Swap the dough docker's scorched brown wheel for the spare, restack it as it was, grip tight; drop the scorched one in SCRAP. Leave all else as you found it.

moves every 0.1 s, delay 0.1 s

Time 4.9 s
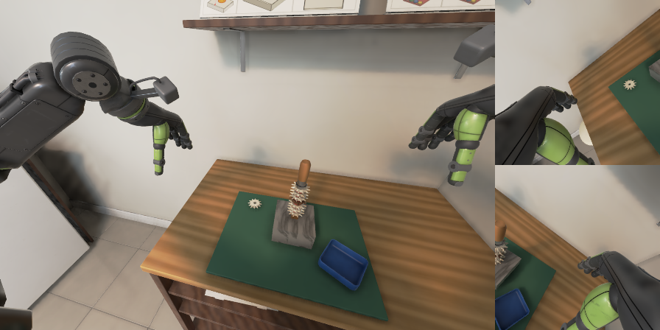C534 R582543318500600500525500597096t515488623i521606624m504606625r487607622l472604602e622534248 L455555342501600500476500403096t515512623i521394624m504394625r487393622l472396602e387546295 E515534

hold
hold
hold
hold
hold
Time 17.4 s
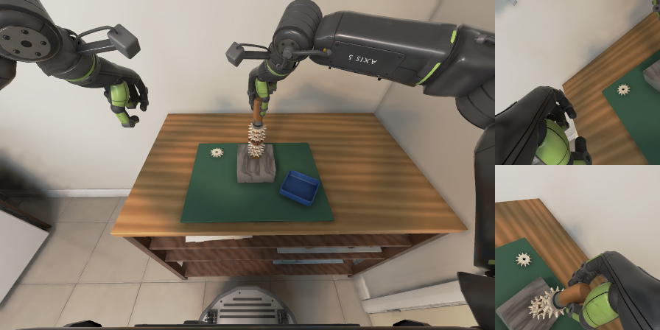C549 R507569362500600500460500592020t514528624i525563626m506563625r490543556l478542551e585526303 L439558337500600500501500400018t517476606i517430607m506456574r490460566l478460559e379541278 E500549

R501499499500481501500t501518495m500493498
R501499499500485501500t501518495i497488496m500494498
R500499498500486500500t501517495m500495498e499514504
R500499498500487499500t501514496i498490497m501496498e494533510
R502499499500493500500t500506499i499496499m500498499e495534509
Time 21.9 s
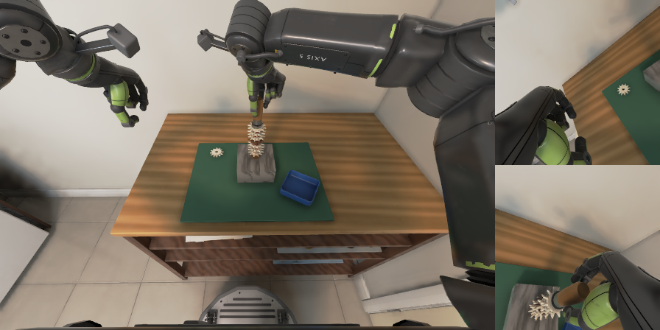C549 R507568363499600500553500585035t516522624i524572625m506572625r490539563l478540557e567522307 L439558337500600500501500400018t517476606i517430607m506456574r490460566l478460559e379541277 E500549

R501499499499555500500m500496500
R500497498500539500500t500502500i500496500m500496500
R501500498t501500499i500496500m500496500
R503499499500487500500t501499500e512501502
R503499499500462500500t501504500i500501500m501500500r500500499
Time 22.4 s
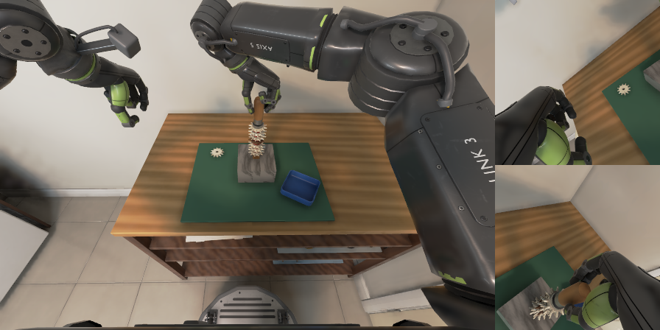C549 R507568362500600500593500537026t515525624i524566625m506566625r490540566l479539559e546521307 L439558337500600500501500400018t517476606i517430607m506456574r490460566l478460559e380541278 E500549

R502499498500449500500t501510498i499499499m500499499r500501498l500500499
R501499498500445500500t501515497i499496499m500496498r500500497l500500497
R501499499500444500500t500514496i499495499m500495498r500500497
R501499499500444500500i499494499r500500497l501500497
R501499499500445501500i499493498m500494498r500500497
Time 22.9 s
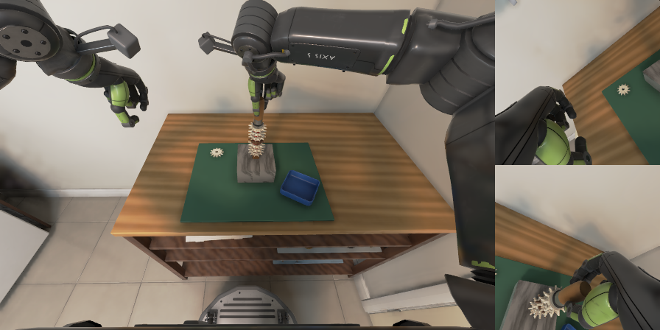C549 R507569362501600499522500597022t516529624i523567625m506565624r490540563l479539557e570520306 L439558337500600500501500400018t517476606i517430607m506456574r490460566l478460559e379541278 E500549

R501499499500446501500r500500497l501501498
R501498499501450501500r500500497l500500498
R501498500501456501500l500500498
R500498499500459501500t499511497i500494499m500495499r500500498l500500498
R500498499500473501500t500505499i500497500m500498500r500500499l500501500e501522505
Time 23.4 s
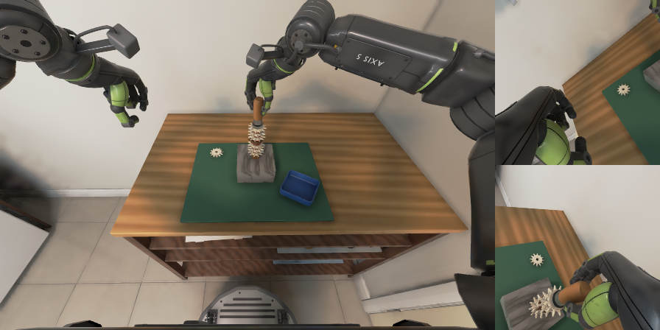C549 R507569362500600500436500577022t516529624i523567625m506565624r491540559l479540553e587531304 L439558337500600500501500400018t517476606i517430607m506456574r490460566l478460559e379541277 E500549

R501499499500492500500t500499500i500501500m500501500r500500501l500500501
R501499499500514500500t500497500i499503500m500502500
R501499498500534500500t500496500i499504500m500504500
R501499498500546500500i500503500
R500499499500551500500
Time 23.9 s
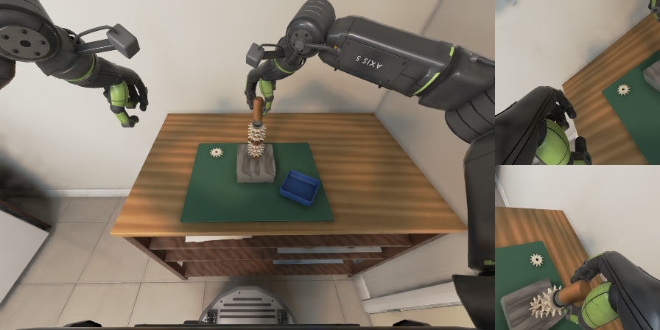C549 R507569362500600500450500587030t516525624i523570625m506569625r491540560l479540554e587533304 L439558336500600500501500400018t517476606i517430607m506456574r490460566l478460559e379541277 E500549

R500499500500553500500i500499500
R500499500500554500500m500501500r500500501l501500501
R500499499500556500500t500499500m500502500r500500502l501499502
R501499499500556500500t499498500i500501500l500499503
R501499498500555500500t499504500i501496500m500495500r499500505l500500505e444491502
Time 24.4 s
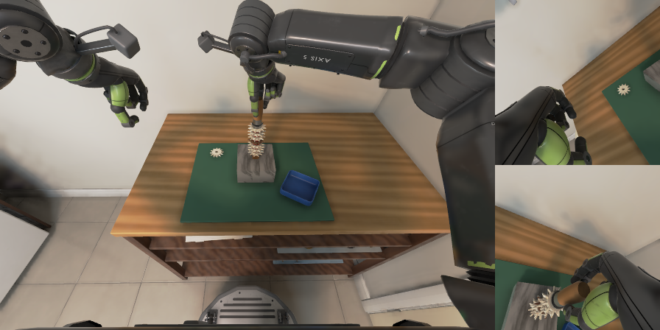C549 R507568363500600500547500588032t516523624i523570625m506571625r491540561l479539555e569523307 L439558337500600500501500400018t517476606i517430607m506456574r490460566l478460559e379541277 E500549

R501499498500555500500m500495500l500500504e441492498
R500498498500547500500i500496500m500495500e451506500
Rt501501500i499500500m499500500
R502501499500496500500t501505499i499498499m500499499r500501499l500500499
R504500499500469500500t501509498i499497499m500497499r500500497l501500497
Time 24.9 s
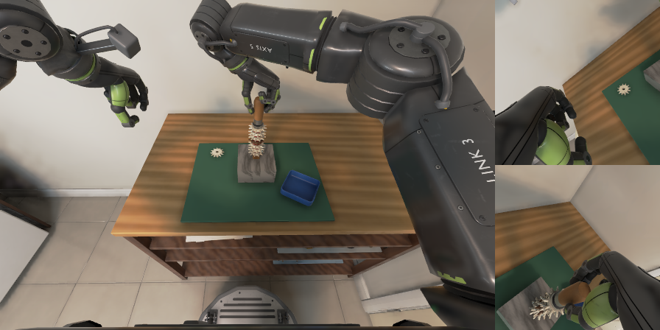C549 R507569362500600500593500536026t515526624i523567625m506566625r490540566l479539560e546522308 L439558337500600500501500400018t517476606i517430607m506456574r490460566l478460559e380541277 E500549

R503499499500451500500m500497499
R502498498500445500500t500509498i500495499m500496499r500500497l501500497
R501498499500444500500t499510498i500494499r500500497
R500499499500444500500t499511497i500493499m500496499l500500498
R500499499500445500500t499512497r500501497l500500498
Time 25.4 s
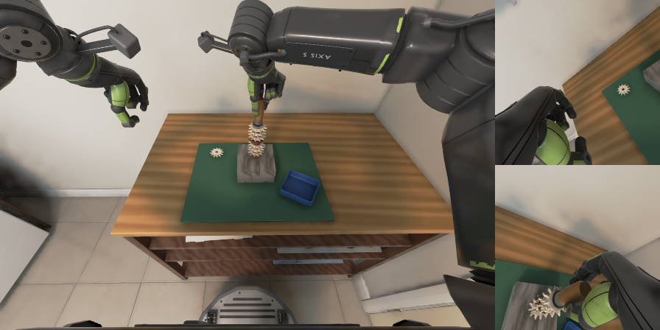C549 R507569362500600500529500596022t516528624i524566625m506565625r490540561l479539556e568520306 L439558337500600500501500400018t517476606i517430607m506456574r490460566l478460559e379541278 E500549

R501499499500445501500t500513496i499492498m500494498l500501498
R501499499500447501500r500501497l501501498
R501498499501453501500
R500498499501458501500t500513497r500501498l500501498
R501499499501467501500e503525505
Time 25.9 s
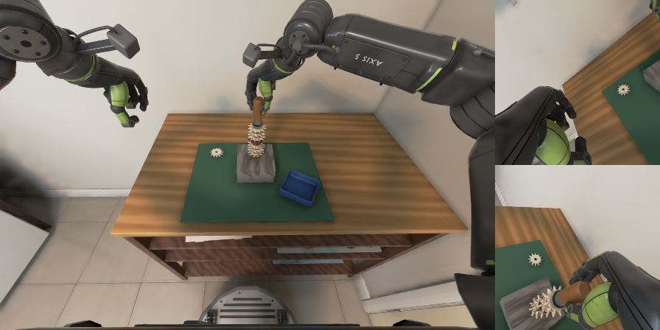C549 R507569362500600500439500580022t516528624i524566625m506564625r490541557l479540553e586530304 L439558337500600500501500400018t517476606i517430607m506456574r490460566l478460559e379541277 E500549

R501499498500483500500
Rr499502499l500501499
R501499498500500500500
R501499499
R501499499500501500500t500507498i499496499m500497499
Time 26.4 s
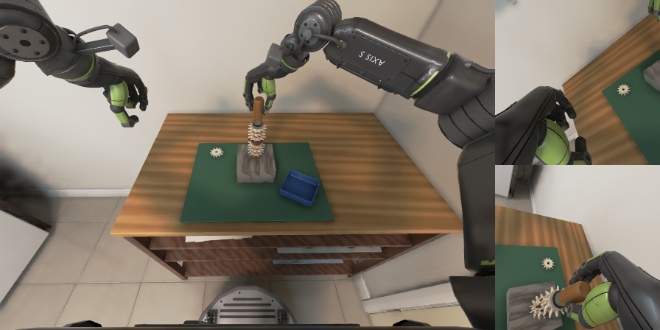C549 R507568362500600500423500564022t515528624i524566625m506564625r490543556l478542551e587536305 L439558336500600500501500400018t517476606i517430607m506456574r490460566l478460559e379541277 E500549

R501499499500502500500t500501500i500499500m500499500r500499500
R501499499500512500500t500498500i500502500m500502500
R501499499500530500500t500496500i500504500m500504500
R501499498500543500500t500495500i500506500m500506500r500500502l500499502
R500498498500549500500r501497503l500499503
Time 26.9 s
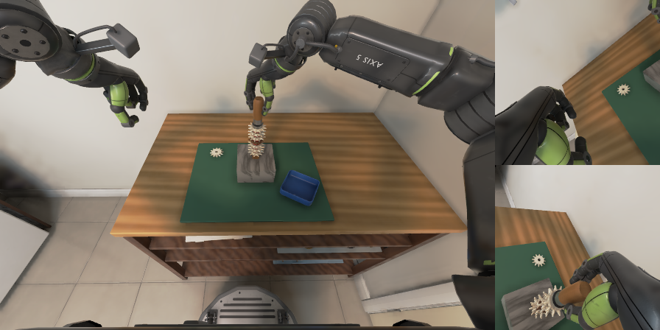C549 R507569362500600500446500584029t515525624i524569625m506568625r490542556l478542551e587533304 L439558337500600500501500400018t517476606i517430607m506456574r490460566l478460559e379541277 E500549

R500498499500552500500r500499506l501498506
R500499500500554500500i499500500r500499504l501499504
R500499500500556500500i500499500l500500503
R501499499500556500500i500499500r500500502l500500502
R501499498500556500500t500505500i500495500m500496500r500500504l501499503
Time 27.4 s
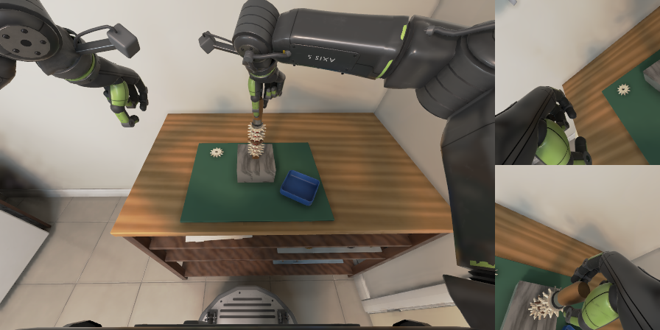C549 R507568363500600500542500591035t515522624i524572625m506571625r490540562l478540557e570523307 L439558337500600500501500400018t517476606i517430607m506456574r490460566l478460559e379541277 E500549

R501500498500555500500i500495500r500500504e441490499
R500500498500551500500t500505500i500495500m500496500e445501499
R500497498500531500500t500501500i500499500m500501500
R501501498499505500500t501504499i500499500m500499500r500500499l500500499
R503499500500477500500t501509498i499496499m500497499r500500497l500500498
